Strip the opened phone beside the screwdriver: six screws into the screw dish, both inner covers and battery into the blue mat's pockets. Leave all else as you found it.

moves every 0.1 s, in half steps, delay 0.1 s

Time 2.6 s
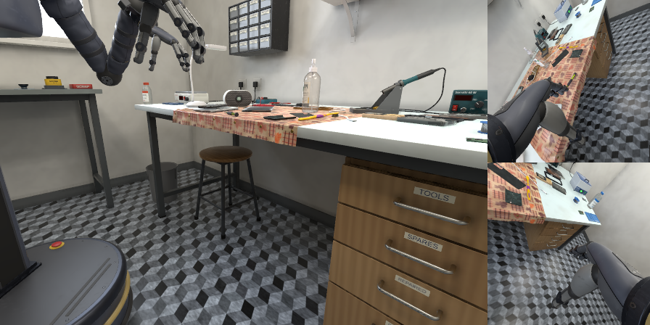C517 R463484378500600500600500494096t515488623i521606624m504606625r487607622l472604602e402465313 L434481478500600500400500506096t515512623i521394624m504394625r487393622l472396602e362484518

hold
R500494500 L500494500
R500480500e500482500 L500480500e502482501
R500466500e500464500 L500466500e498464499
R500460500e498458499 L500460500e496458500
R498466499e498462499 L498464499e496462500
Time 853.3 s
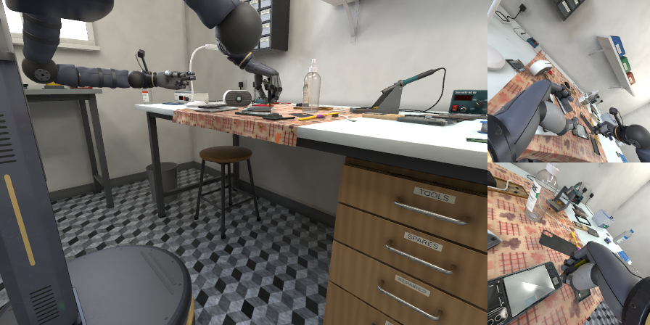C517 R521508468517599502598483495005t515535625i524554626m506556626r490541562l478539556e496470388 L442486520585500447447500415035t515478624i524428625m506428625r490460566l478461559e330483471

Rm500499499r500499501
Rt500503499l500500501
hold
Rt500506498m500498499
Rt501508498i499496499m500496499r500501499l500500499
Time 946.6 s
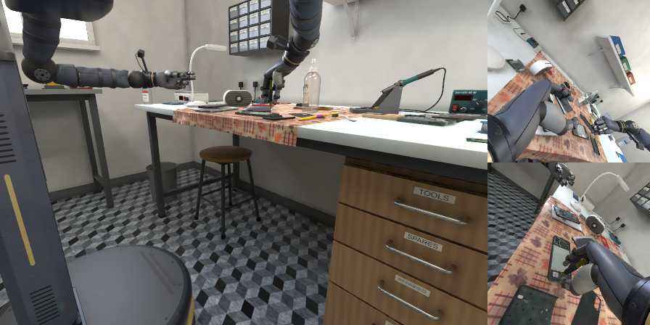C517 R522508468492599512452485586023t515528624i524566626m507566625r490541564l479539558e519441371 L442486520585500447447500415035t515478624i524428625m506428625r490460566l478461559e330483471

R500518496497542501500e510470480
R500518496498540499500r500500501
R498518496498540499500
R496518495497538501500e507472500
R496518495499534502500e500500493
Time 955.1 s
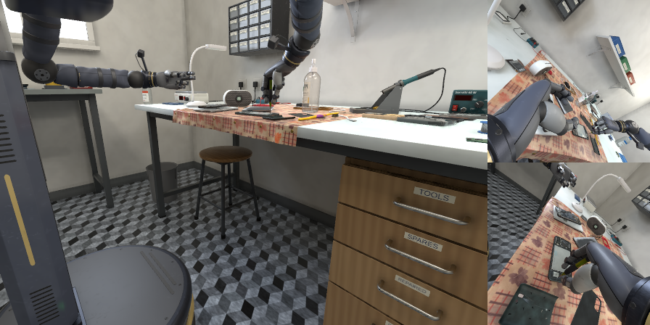C517 R521508468491599512447486584015t514531624i525560625m506562626r490542557l478541551e519440372 L441486520585500447447500415035t515478624i524428625m506428625r490460566l478461559e330483471

Rr500499503l500499503
R502516497500502500500r500500502l500500503
R502516497498518499500r500500502l500500502
R500518496497536501500r500500502e506486473
R499518494497542501500r500500502
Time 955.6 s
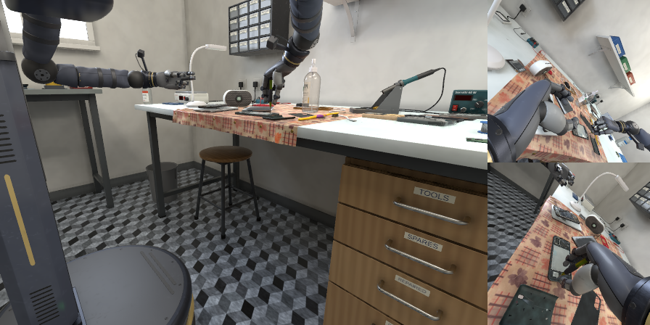C517 R522508468492599512452486587023t515528624i524565625m506566626r490541563l478540557e519440370 L442486520585500447447500415035t515478624i524428625m506428625r490460566l478461559e330483471

R500518496498540499500r500500502l501500501
R499518497498540499500r500500502l501500501e510468492
R498518496497540501500e512454503
R499518494497536501500r500499501e508466505
R496518495499532502500e500498496
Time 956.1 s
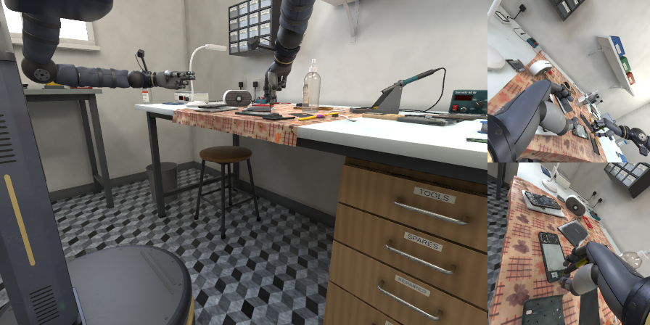C517 R522508468498599514489486598023t515528624i524565625m506566626r490541566l479539559e522430366 L441486519585500447447500415035t515478624i524428625m506428625r490460566l478461559e330483471

R495518497499530502500e494528484
R498518496497530501500e485554479
R500518496497532501500e481562478
R500518496497542501500e476568482
R499518497497562501500e470574495
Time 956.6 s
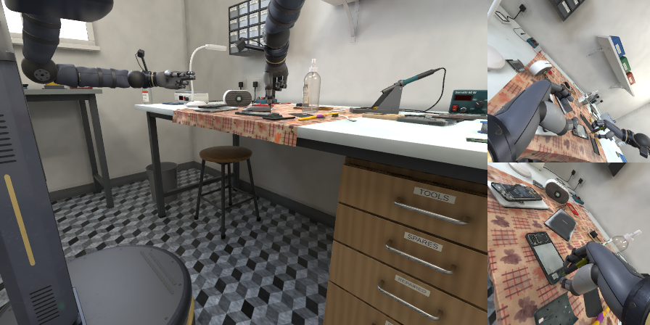C517 R521508468501599515518486597023t515528624i524565625m506566626r490540566l479539559e520437362 L442486520585500447447500415035t515478624i524428625m506428625r490460566l478461559e330483471

R500518500497576501500e467574514
R500518500498582499500e468568534
R500518500498584499500e468562553
R499518502498584499500e466556568
R499518502497584501500e462550580
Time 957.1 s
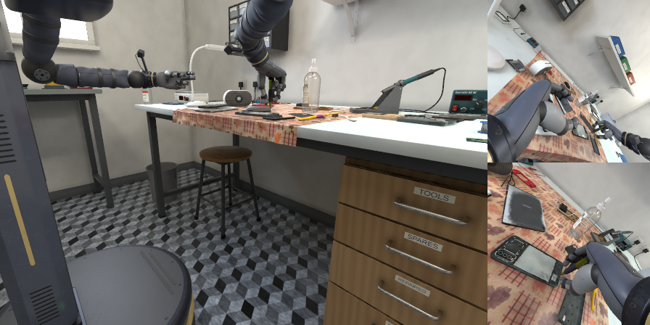C517 R521508468510599511575486564023t515528624i524565625m506566626r490540566l479539559e513454367 L441486519585500447447500415035t515478624i524428625m506428625r490460566l478461559e330483471

R499516502497584501500e459544586
R499516502497578501500e457534582
R499516502497562501500e464522567
R498516499497542501500
R499516497
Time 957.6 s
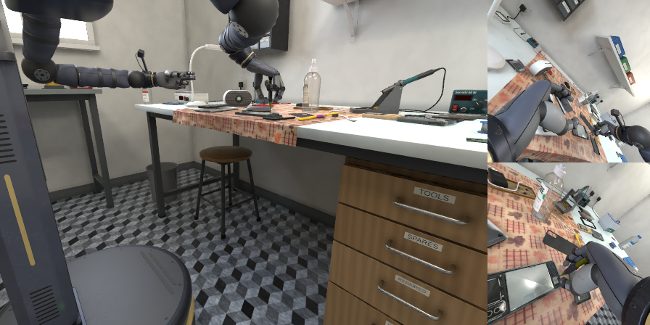C517 R521508469514599502599486499023t515528624i524565625m506566626r490540566l479539559e503463388 L441486520585500447447500415035t515478624i524428625m506428625r490460566l478461559e330483471

hold
R501516498499502502500
hold
hold
hold
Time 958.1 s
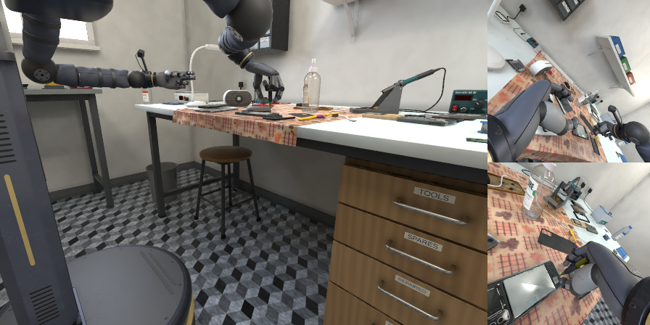C517 R520508469514599501598486490023t515528624i524565625m506566626r490540566l479539559e502464391 L441486519585500447447500415035t515478624i524428625m506428625r490460566l478461559e330483471

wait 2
Rt500504500i500496500m500494499
hold
Ri500495500m500495500
Rt500503500i500495500m500496500
Rt500503500i500495500m500496500
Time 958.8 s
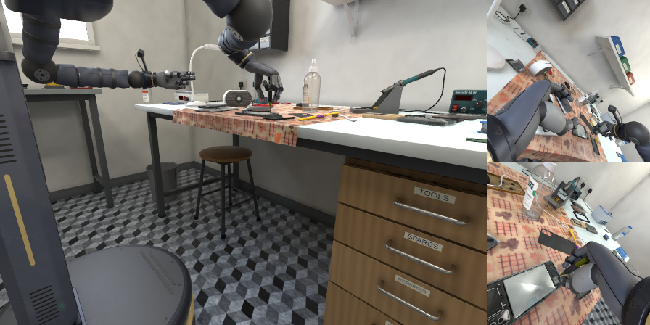C517 R520508469515599501598486490014t515532624i524561625m506560625r490540566l479539559e502464391 L441486520585500447447500415035t515478624i524428625m506428625r490460566l478461559e330483471

Rt500503500i500495500m500496500
Rt500503500i500499500m501500500
Rt500503501m500501500
Rt500500501i500498499m500499499
Rt501506498i499494498m499495498r500500499
Rt501513494i498491497m500491496r500500497l500500497
Rt502518492i498489496m499490495l501500497
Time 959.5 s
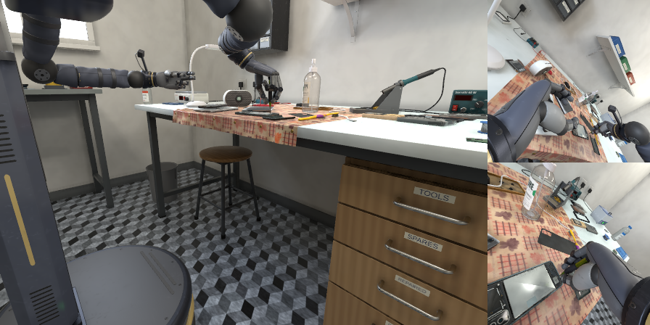C517 R521508469515599501598486490005t515536624i524556625m506557625r490540566l479539559e502464391 L441486520585500447447500415035t515478624i524428625m506428625r490460566l478461559e330483471

R501516498499496502500m500491496r500500497
R499516497499492502500m499491496r500500497l501501498
R500516496499486502500l500500498
R502516497499482502500t501516494r500500497l500500498
R500516496499478502500r500501497l500500498
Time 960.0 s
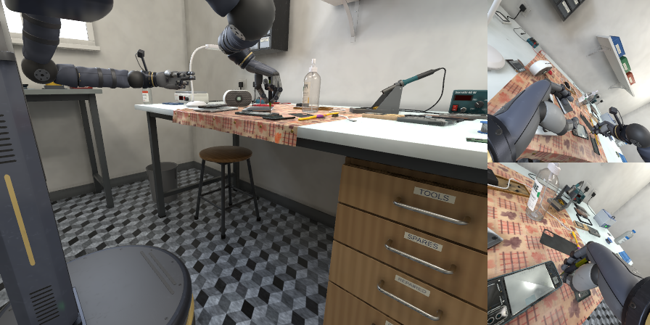C517 R521508468515599502599485498002t515537623i525555625m505554624r490540561l479540555e502464389 L441486520585500447447500415035t515478624i524428625m506428625r490460566l478461559e330483471

R499516497499472502500
R500516496497468501500t502517494i497490497r500501497l500501498
R500516496497464501500
R502516497498462503500e520484458
R502516494498460503500t501516494m500493497r500501499l500501499e521480456
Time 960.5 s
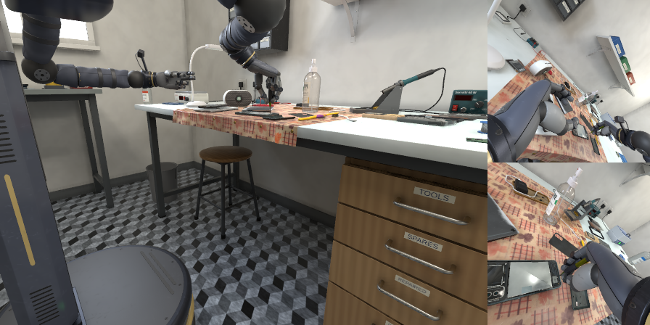C517 R520508468514599506595485526002t515537624i524554625m505554624r490541557l478541552e506462381 L441486520585500447447500415035t515478624i524428625m506428625r490460566l478461559e330483471

R502516494499458502500t501514495i497491496m500494498e518482454
R500516496499456502500t501512496i498492497m501495498r500501499e516482456
R502516494499456502500t501511496i498493497r500501499e515480458
R502516494499458502500t501510497m500496498
R500516496499458502500t501509497i498494497m500496498r499501499
